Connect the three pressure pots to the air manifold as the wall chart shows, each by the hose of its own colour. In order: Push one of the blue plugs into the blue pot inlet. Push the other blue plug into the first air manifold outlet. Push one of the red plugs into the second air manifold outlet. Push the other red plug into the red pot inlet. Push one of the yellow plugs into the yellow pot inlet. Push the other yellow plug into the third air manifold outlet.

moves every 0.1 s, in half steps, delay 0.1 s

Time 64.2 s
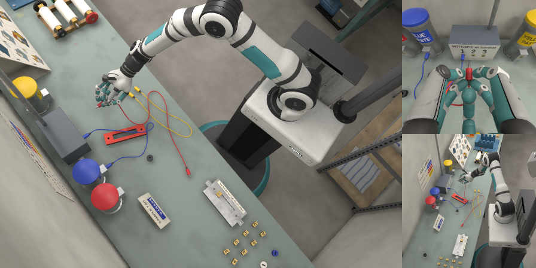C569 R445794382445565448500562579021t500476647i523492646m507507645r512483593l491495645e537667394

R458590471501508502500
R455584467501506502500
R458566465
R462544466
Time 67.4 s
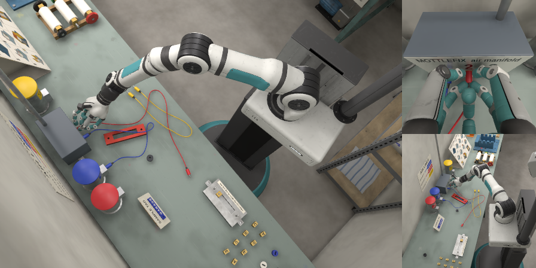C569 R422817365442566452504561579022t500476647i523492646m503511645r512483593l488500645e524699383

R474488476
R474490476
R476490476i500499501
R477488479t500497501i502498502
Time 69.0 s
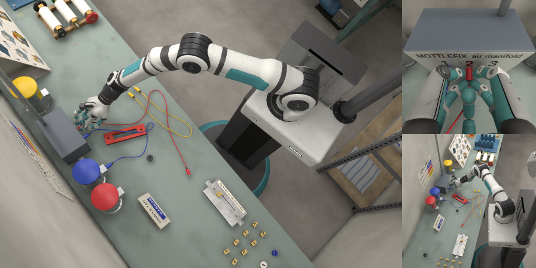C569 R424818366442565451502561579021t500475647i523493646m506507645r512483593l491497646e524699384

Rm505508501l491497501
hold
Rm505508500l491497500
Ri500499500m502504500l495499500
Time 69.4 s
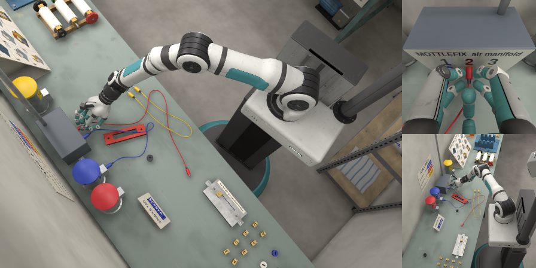C569 R424819366442566451502561579026t500475647i523493646m511513646r512483593l484495646e524699384

Rm500501500l499500500
Rm499499501
hold
hold
hold
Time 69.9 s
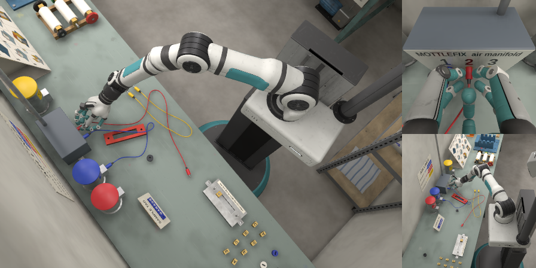C569 R424819366442566451502561579027t500475647i523492646m511515646r512483593l482494646e524699384

R507486504
R515474506
R534464505500492500500
R554460499500484500500
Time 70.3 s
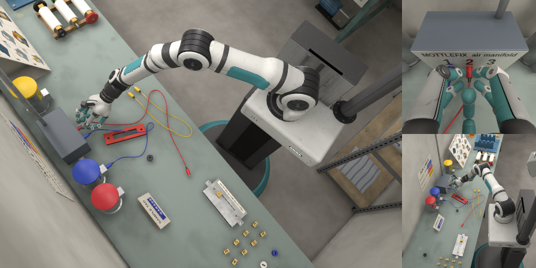C569 R426815367443566451502561579027t500475647i523492646m511515646r512483593l482494646e525696385

R576472488500474500500
R592488476500464500500
R597496472498460499500
R598496470499460498500
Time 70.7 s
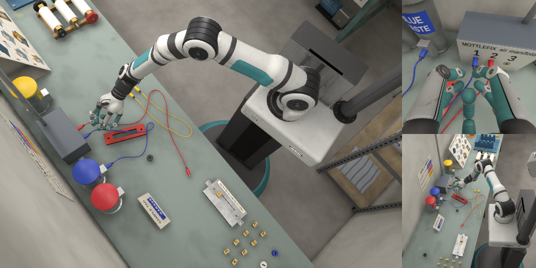C569 R443811363454566440485561578027t500475647i523492646m511515646r512483593l482494646e527686387

R598496470501460498500
R598496470500460500500
R598496470500460500500
R598496470501460498500
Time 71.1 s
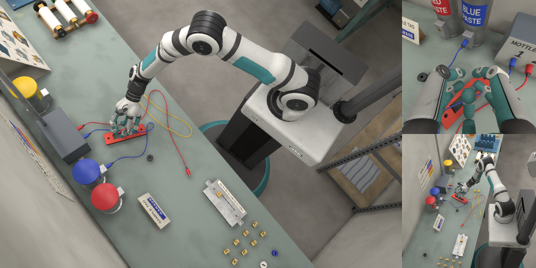C569 R465810357474566429463561570027t500475647i523492646m511515646r512483593l482494646e529680388

R598498470501460498500
R598498470498460499500
R598496470498460499500
R596496469501460498500
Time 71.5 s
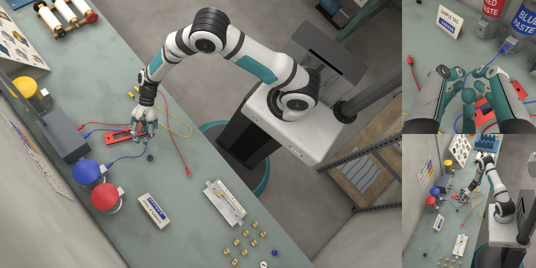C569 R487810350496566425444561556027t500475647i523492646m511515646r512483593l482494646e531676387

R597496467502458499500
R597498467500460500500
R596502469500462500500
R594508469500466500500
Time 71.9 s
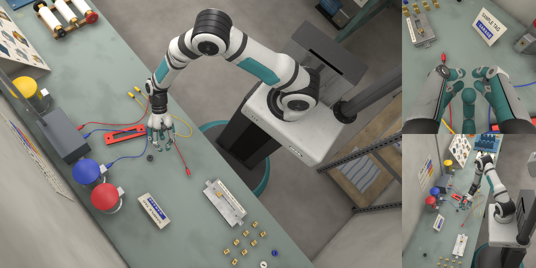C569 R509809343518566427430560538027t500475647i523492646m511515646r512483593l482494646e531672383

R587522473501474498500
R575532478501484498500
R552530486
R529520492500498500500
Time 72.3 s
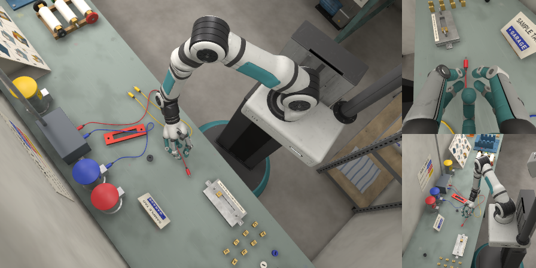C569 R527815338530566431425561526027t500475647i523492646m511515646r512483593l482494646e530673378

R513510498
hold
hold
hold
hold
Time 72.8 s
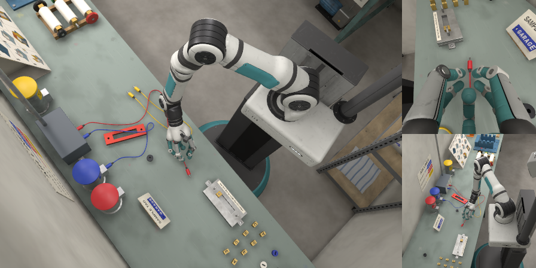C569 R529817337530566432425561526027t500475647i523492646m511515646r512483593l482494646e529675378

R505504491
R510512480
R516524467
R518532457499500502500
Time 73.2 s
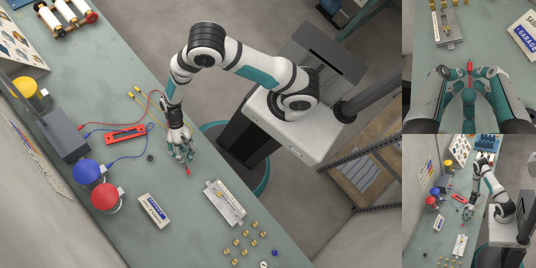C569 R530819334530566432425561526027t500475647i523492646m511515646r512483593l482494646e528676376

R515532463
R511528476
R506522487
R504518493
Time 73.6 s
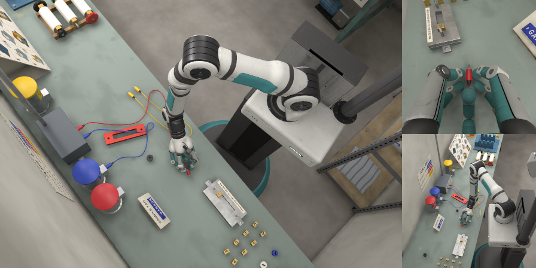C569 R533826327530566432424560525027t500475647i523492646m511515646r512483593l482494646e526683370

R504510499
Rm499502501l499501502
Rm497505502l497503503
Rm495507503l495505504
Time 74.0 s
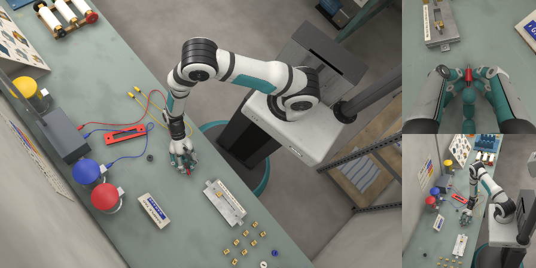C569 R533828327530566431424560525026t500475647i523492646m512512646r512483593l485493645e525685369

Rm494510503l492506504
Rm493512502l489507504
Rm492513501l487507503
hold
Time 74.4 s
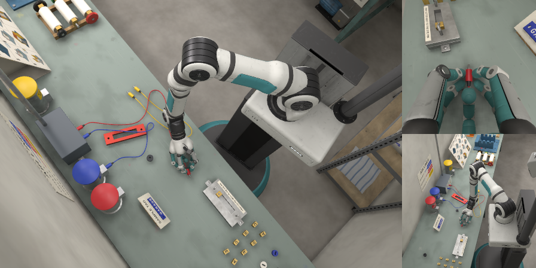C569 R533827327530566431424561525026t500475647i523492646m511514647r512483593l485495647e525685370

Rm494493499l509503498
Rm490487493l516505491
Rm490488492
R502502499m492491493l512504492
hold
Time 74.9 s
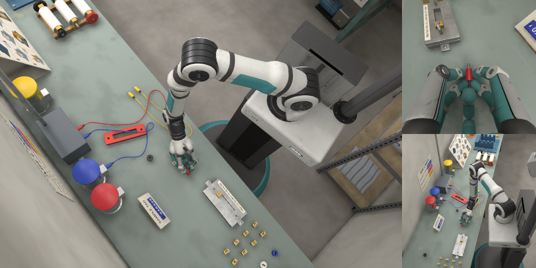C569 R533828327530566431424560525021t500475647i523492646m507507645r512483593l492496644e525685370

Rm492492494l510505493
Rm491492493l511505493
hold
hold
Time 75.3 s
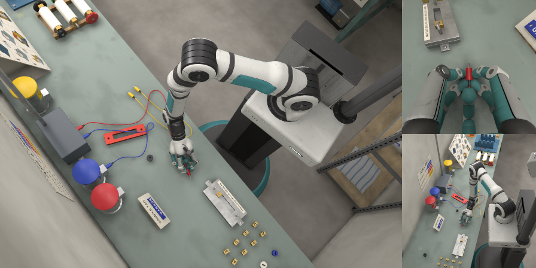C569 R533828327530566431424560525021t500475647i523492646m508506644r512483593l493495644e525685369

hold
R502488501
R502478501
R504470501
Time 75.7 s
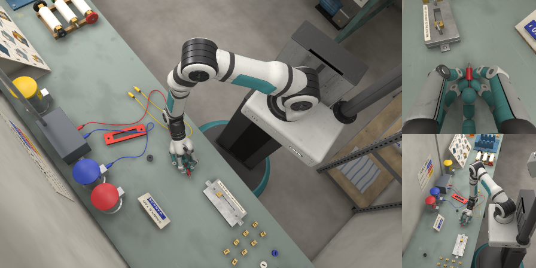C569 R533827327530566431424560525021t500475647i523492646m508506644r512483593l493495644e525684369

R504464501
R502468501
R502476501
R502486501
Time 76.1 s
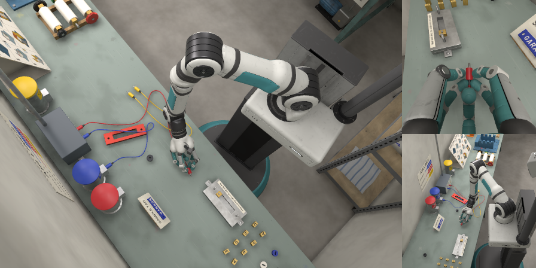C569 R533821327530566431424560526021t500475647i523492646m508506644r512483593l493495644e527678369

hold
hold
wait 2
R501486498500502500500
R499466496
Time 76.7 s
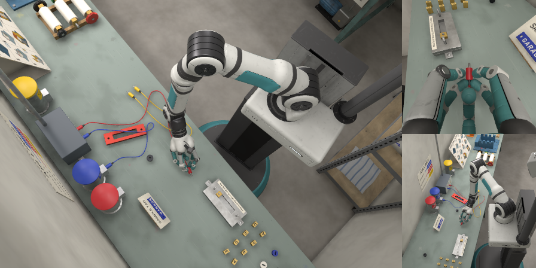C569 R533819327530566431424560525021t500475647i523492646m508506644r512483593l493495644e528676369

R500438492500504500500
R499414487500508500500
R498400485500510500500
R498392485498508499500
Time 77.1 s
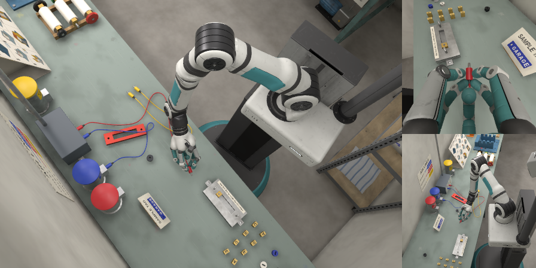C569 R532807325527567430426560529021t500475647i523492646m508506644r512483593l493495644e534664368

R498390485498508499500
R496390484500510500500
R497392482500510500500
R496392484498510499500
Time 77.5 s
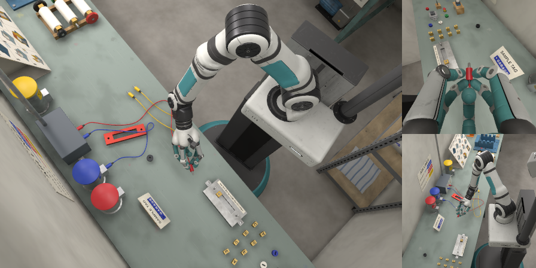C569 R531783321522567429428560534021t500475647i523492646m508506644r512483593l493495644e550644366

R494392484496510499500
R490394483496514499500
R481400480492524498500
R469414479490532499500
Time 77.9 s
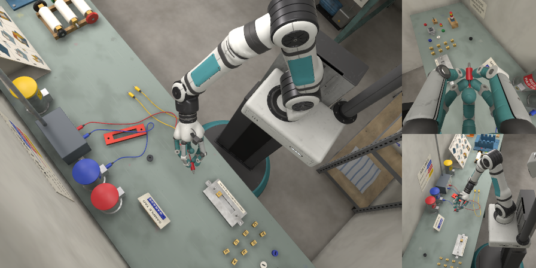C569 R529759317515566426431561540021t500475647i523492646m508506644r512483593l493495644e571630365

R457460482494540500500
R449510483500546500500
R446552487504548499500
R444580490507546498500
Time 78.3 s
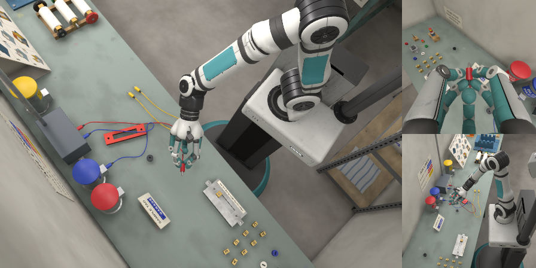C569 R520749312493563423446563556021t500475647i523492646m508506644r512483593l493495644e581625365

R451590497505542497500
R456588500504538501500
R458590503501536502500
R459596505502534501500
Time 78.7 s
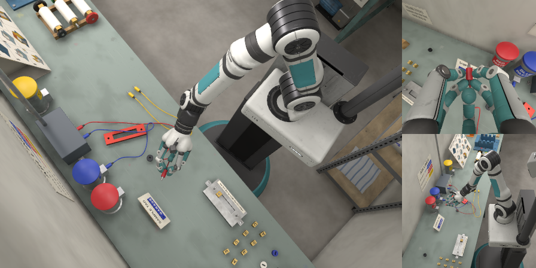C569 R507767311470566431468561572021t500475647i523492646m508506644r512483593l493495644e566632360

R460602509502532501500
R462604510502530501500
R464604510502528501500
R466604511502526501500
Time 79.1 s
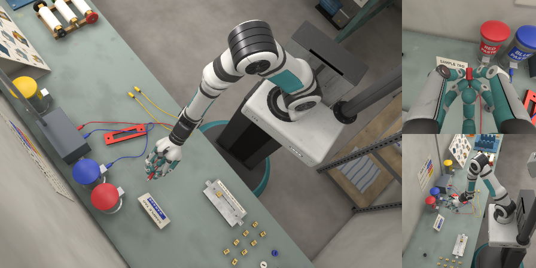C569 R498789312455566440486561578021t500475647i523492646m508506644r512483593l493495644e547648354

R465602507501524502500
R462598502501522502500
R462576489502516501500
R462552479500508500500
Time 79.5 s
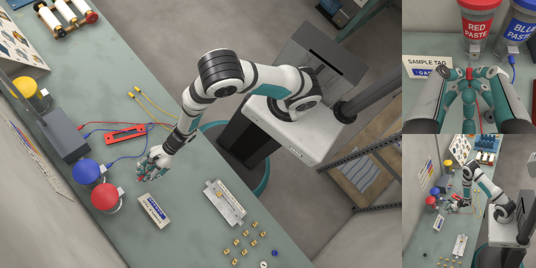C569 R488811313444566449500561579021t500475647i523492646m508506644r512483593l493495644e534668348

R469532479500504500500
R480520484
R490508491
hold
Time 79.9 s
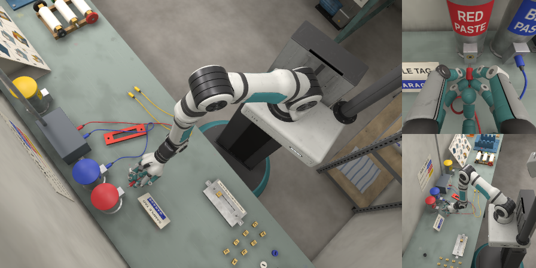C569 R481819309443566452504561579021t500475647i523492646m508506644r512483593l493495644e531677343

hold
hold
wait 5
R499498502
hold
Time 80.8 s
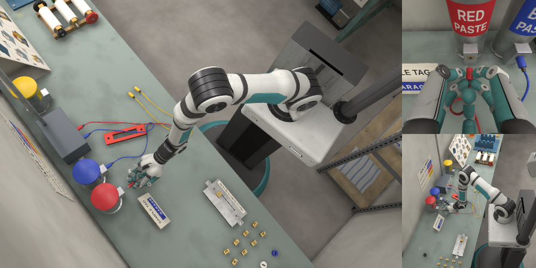C569 R481820308443566452504561579021t500475647i523492646m508506644r512483593l493495644e531677343

R501498502
hold
hold
R498496499
R494494498500498500500
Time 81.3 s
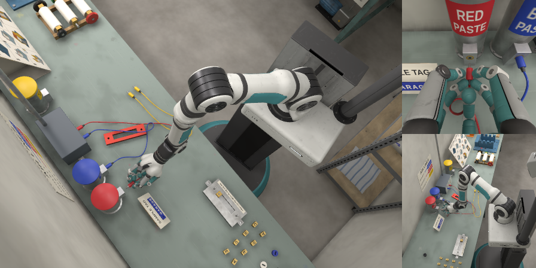C569 R481820309443566452504561579021t500475647i523492646m508506644r512483593l493495644e531677343

R493494496
R493494496500498500500
R493496496
R493498496
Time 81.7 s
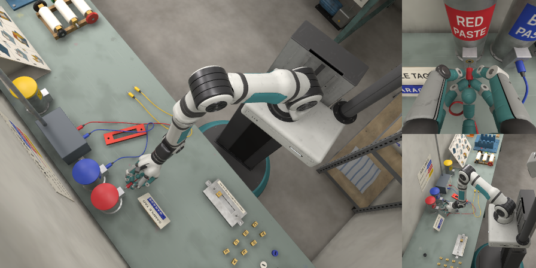C569 R479819308443566451502561580021t500475647i523492646m508506644r512483593l493495644e531677343

R493498494
R493498494
R493496494
R490494491
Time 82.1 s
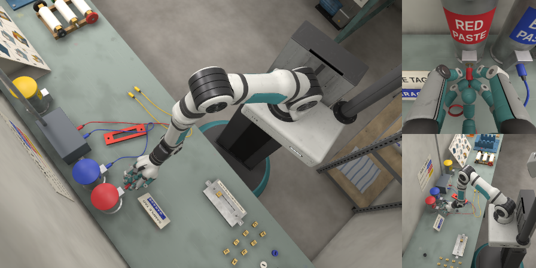C569 R477819306444567451503560580021t500475647i523492646m508507644r512483593l493495644e531677343

R487494488
R483494487
R483492487
R480490484m494489493l513502492
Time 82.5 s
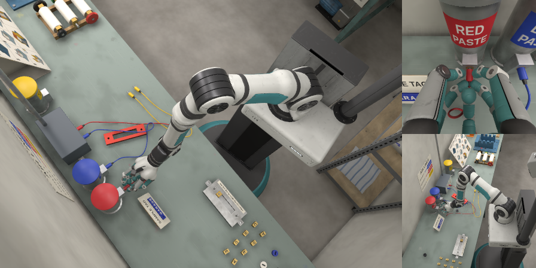C569 R476818305444567452503560580022t500475647i523492646m505509645r512483593l491498644e532677342

R476490481
R472490480m494489493l513502492
R472488480
R469488477
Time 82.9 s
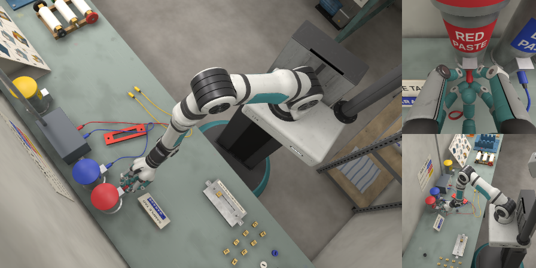C569 R474817304444568452504560580023t500475647i523492646m503512645r512483593l489501644e532676341

R471490477
R472490480
R474490480
R476490483
